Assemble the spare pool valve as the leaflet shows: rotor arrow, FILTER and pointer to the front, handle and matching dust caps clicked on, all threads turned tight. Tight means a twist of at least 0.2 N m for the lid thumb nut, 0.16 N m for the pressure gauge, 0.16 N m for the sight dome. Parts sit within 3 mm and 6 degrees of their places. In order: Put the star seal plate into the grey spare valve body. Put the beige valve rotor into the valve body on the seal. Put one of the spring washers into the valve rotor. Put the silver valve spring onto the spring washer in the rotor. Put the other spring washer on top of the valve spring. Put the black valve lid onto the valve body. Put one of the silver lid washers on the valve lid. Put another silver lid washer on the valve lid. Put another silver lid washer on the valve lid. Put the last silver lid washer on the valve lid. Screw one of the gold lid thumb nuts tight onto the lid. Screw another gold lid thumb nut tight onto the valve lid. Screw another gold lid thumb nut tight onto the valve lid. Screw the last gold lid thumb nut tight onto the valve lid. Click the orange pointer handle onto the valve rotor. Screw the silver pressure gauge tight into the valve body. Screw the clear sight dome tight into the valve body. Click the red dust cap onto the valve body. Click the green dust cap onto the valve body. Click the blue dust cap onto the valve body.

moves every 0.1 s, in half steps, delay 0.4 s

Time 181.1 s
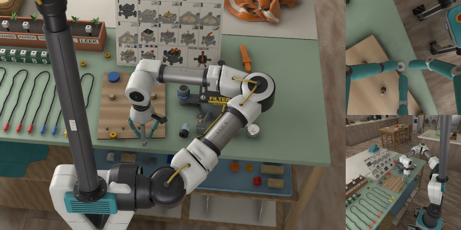C555 R466843463498600499414498448020t500483700i514508699m486508699e554763451

R497502496
R497508496
R497512496
R497512496
R497512496
R497512496
R498512499
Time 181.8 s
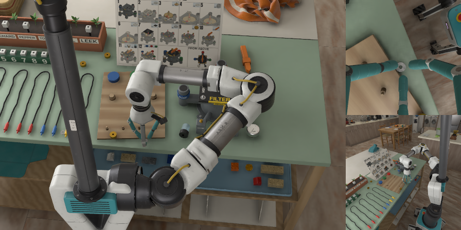C555 R466845462498600499414498448020t500483700i514508699m486508699e554763451

R498512499
hold
R498498499
hold
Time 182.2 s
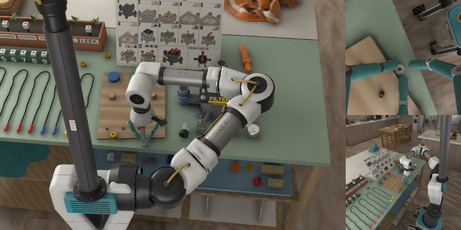C555 R466847462498600499414498448020t500483700i514508699m486508699e554765451

hold
hold
hold
hold
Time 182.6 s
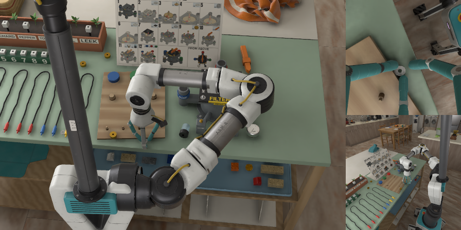C555 R466847462498600499414498448020t500484699i514508699m486508699e554765451

R496498498
Rt500504500i496498500m503498500
hold
Rt500505500m504498500
Rt500505500i496498500m504498500
Rt500505500
Rt500501500i496498500m500499500
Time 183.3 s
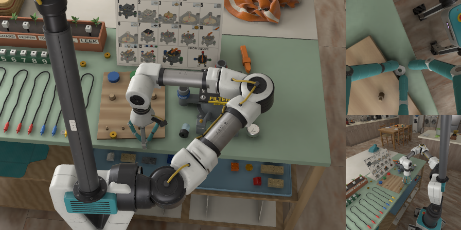C555 R466847462498600499414498448014t500487699i512507699m488507699e554765452

R499500497i496498501
hold
Ri496497500
Rt500504499i496498498m505496498
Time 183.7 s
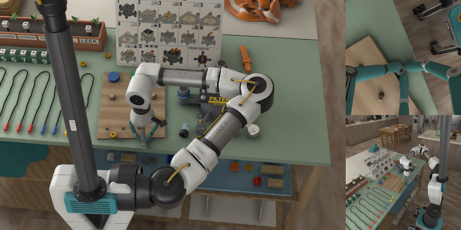C555 R466847462498600499414498448009t500490700i508504699m489508700e554765452

Rt500505498i496497497m507496497
hold
R496490498m506495498
R496474498
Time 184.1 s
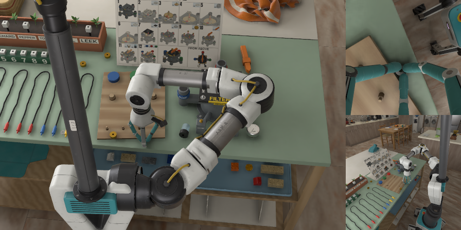C555 R466847462498600499414498448006t500490700i504502699m489507700e554765451

R500456500
R506444505
R516436517
R530432530
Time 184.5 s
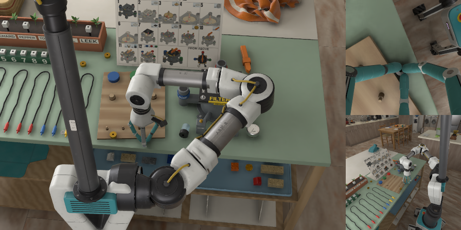C555 R466845462498600499414498448006t500490699i504502699m489508700e554764451

R544432546
R559432557
R568436566
R571440573501502498500e527492462
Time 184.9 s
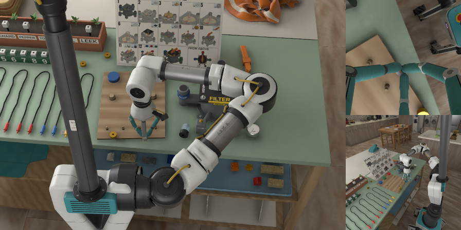C555 R468837465498600499414498448006t500490699i504502699m489508700e556761448

R575444574
R574448576
R577450575
R576454577502500496500
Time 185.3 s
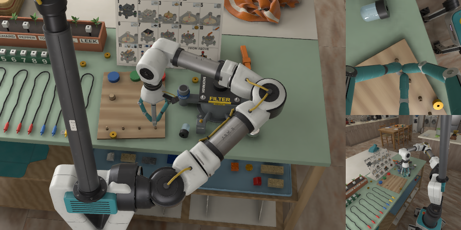C555 R479826475498600499414497448006t500490699i504502699m489508700e562760442

R576456577
R576458577
R575460574
R573464573501502498500
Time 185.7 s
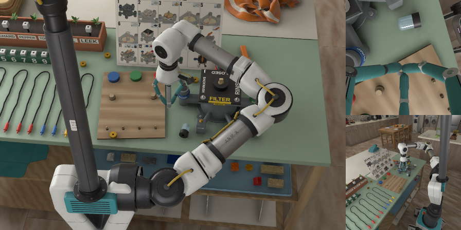C555 R493817490498600499414498449006t500490699i504502699m489508700e564760438

R569470569e494488504
R564474565e491488509
R559480557e491494509
R552486552
